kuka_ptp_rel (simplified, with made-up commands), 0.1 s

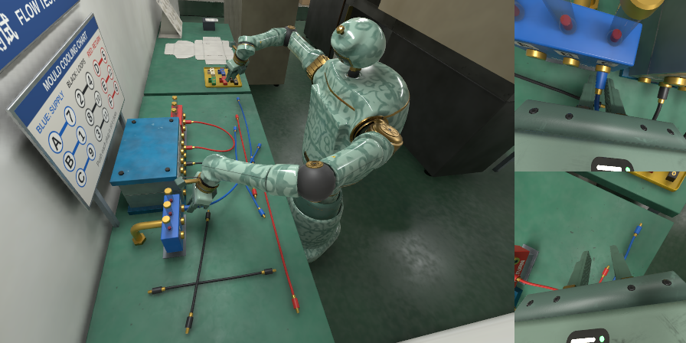R joints 140 81 -125 122 -147 111 -126, 447 -465 208, 29 -37 -88, -78 -63 0, 34. L joints 110 33 -120 82 -117 57 -138, 662 223 97, 46 -1 -89, 0 -100 1, 17. Torso joints 291. Base. Camera 583 700 790, -19 -65 -74, -98 19 9

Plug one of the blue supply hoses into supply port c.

R: PTP_REL {A1 -1.56, A2 -3.57, A3 0.82, A4 0.22, A5 0.72, A6 1.24, A7 5.24}
L: GRIP(30.5)
SET_base({forward -0.4, left -0.1, turn_left 0.04})
